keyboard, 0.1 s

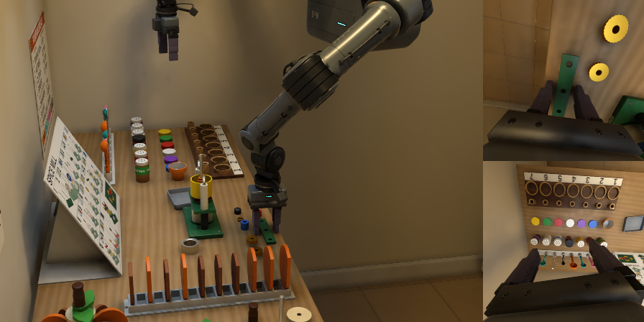R -234 524 2088, 0 100 0, 41 0 -91, 94. L 74 855 1520, 0 100 0, -98 0 -19, 42. Base. Camera 868, 0 40 92, 100 -1 0

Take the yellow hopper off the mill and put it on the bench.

L> r8
